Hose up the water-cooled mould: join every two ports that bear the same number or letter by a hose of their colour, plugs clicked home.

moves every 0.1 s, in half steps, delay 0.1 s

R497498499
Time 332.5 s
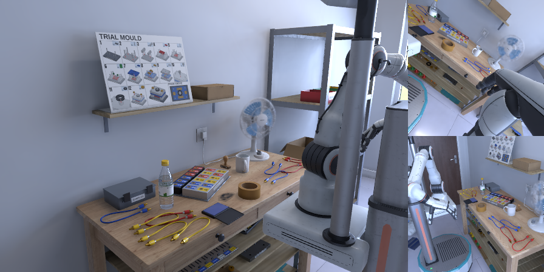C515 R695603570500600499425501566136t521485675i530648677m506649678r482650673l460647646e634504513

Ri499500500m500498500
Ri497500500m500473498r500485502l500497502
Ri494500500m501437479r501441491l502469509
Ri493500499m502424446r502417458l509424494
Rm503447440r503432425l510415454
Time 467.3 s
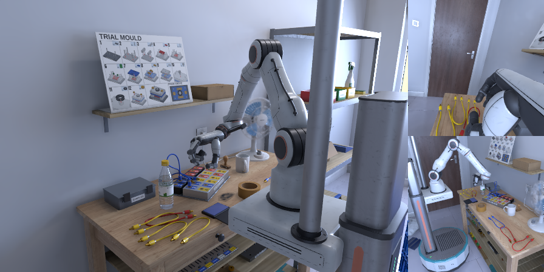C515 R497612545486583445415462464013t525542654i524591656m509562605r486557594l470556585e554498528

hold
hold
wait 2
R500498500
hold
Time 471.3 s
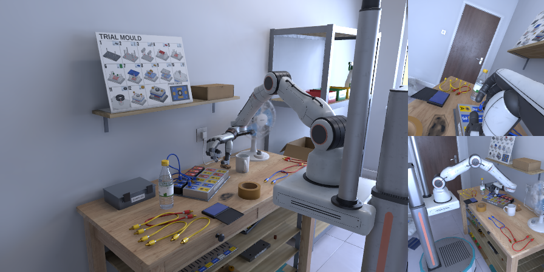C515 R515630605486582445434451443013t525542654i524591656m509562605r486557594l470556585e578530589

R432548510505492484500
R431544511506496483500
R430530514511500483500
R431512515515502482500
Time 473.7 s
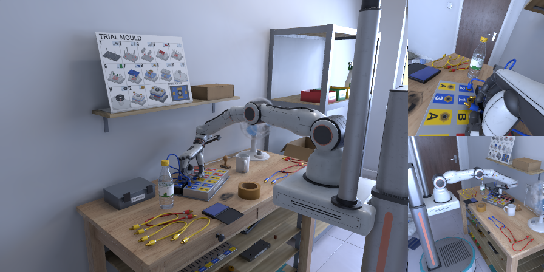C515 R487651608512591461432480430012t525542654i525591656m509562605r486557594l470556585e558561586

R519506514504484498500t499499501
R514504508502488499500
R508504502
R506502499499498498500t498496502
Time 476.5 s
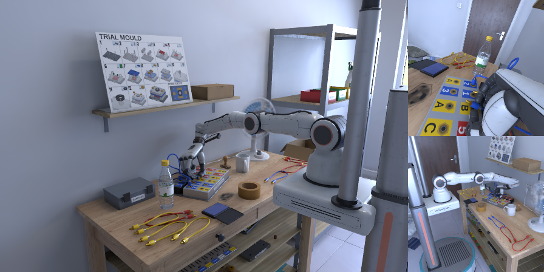C515 R490652613517592465438483424007t525546654i525587657m508561605r486557594l470556585e558571586

Rt499502501
Rt499502501i500501500
Rt499502501
Rt499502501
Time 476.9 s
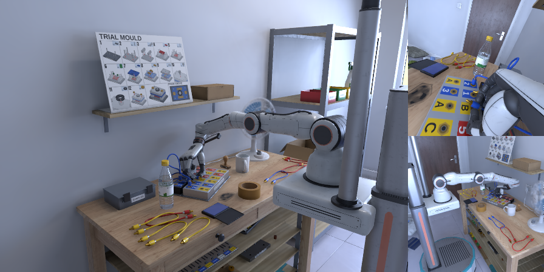C515 R490652612517592465438483424005t525549654i525589657m509562605r486557594l470556585e558572586

Rt499502501
R503496496
R503490496t499502501
R503482496t500502500
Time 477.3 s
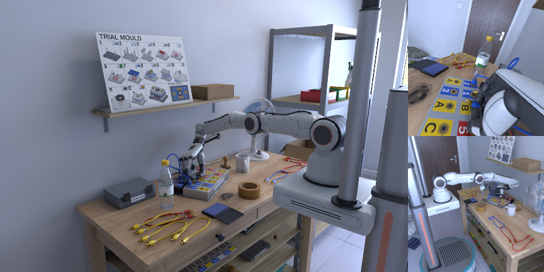C515 R490652612517592465438482424003t525551655i525590657m509562605r486557594l470556585e558571586

R503478496t500503500
R502484499t500503500
R502494499
Rt500503500
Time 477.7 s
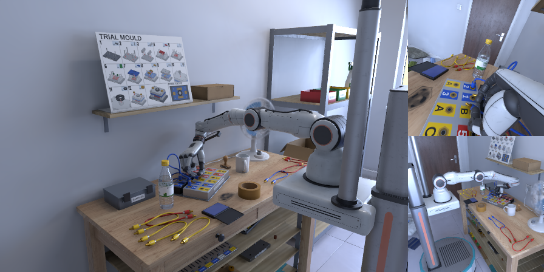C515 R490648612517592465438482424000t524554655i525590657m509562605r486557594l470556585e558567586

hold
Rt500503500
Rt500503500
Rt500500499i500497499
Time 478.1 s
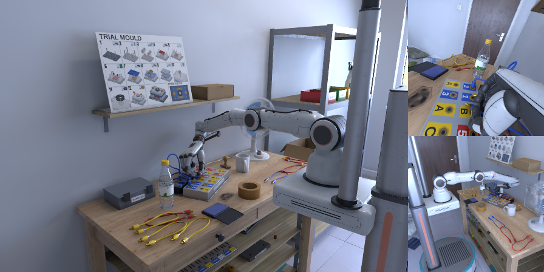C515 R490648612517592464438482424000t524557655i525590657m509562605r486557594l470556585e558568586

Rt500500499i500497500
Rt500501500i501495500
Ri501495500
Ri501495500
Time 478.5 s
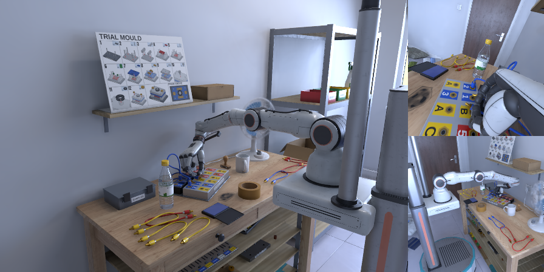C515 R490648612517592464438482424000t525559655i526586657m509561605r486557594l470556585e558568586

Ri500495500
Rt500492500i500498500
Rt500486500i499505500
Rt500484500i499509499
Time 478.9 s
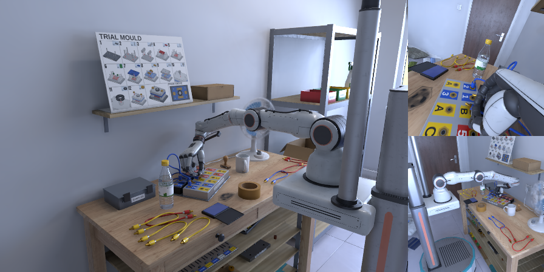C515 R490648612517592464438482424000t525555655i526582657m508561605r486557594l470556585e558568586

hold
Ri499504500
hold
hold
hold
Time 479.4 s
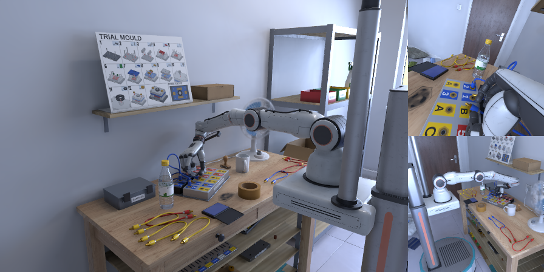C515 R490648612517592464438482424013t524542655i525591657m508562605r486557594l470556585e558568586

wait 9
R501504497503502501500
R498512496506502503500
R498516496508502502500
R498514496508502502500
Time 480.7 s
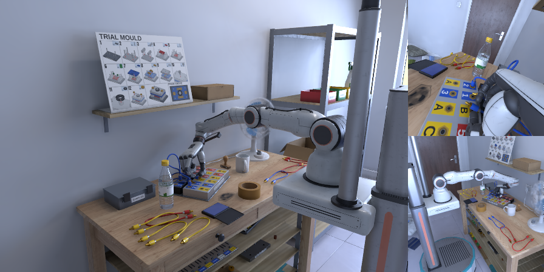C515 R490650612516593467437483424013t524542655i525591657m508562605r486557594l470556585e558564586

R501508497
hold
hold
Rt499499501
